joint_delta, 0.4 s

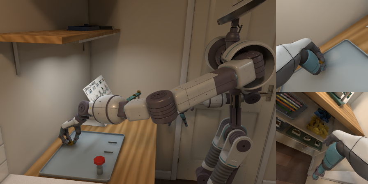R joints -40 20 15 132 13 -55 13, 232 -385 752, -9 -6 -99, 99 -14 -9, 119, tips 21 -14 152, 30 130 154, 6 130 155. L joints 77 30 -86 61 52 -45 42, 910 194 889, 1 0 -100, -100 5 -1, 11, tips 24 -43 152, 30 -69 152, 4 -80 155. Torso joints 564. Base. Camera 454 1233 1555, 7 -95 -31, -100 -8 3

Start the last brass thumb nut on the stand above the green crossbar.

R500500500500501500500500t500500500i500500500m500500500 L526520493586478446559489t498482493i499506498m502515494 B500500500
